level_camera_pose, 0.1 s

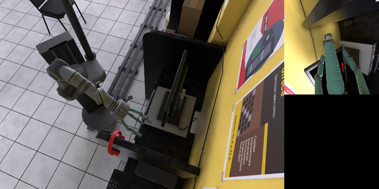R -25 968 287, 73 56 -38, -67 68 -28, 91. Base. Camera 1369, -3 89 45, 100 4 0
R494742322573556462433568472091 B500500500

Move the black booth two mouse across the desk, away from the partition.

R500752318572555458435574484091
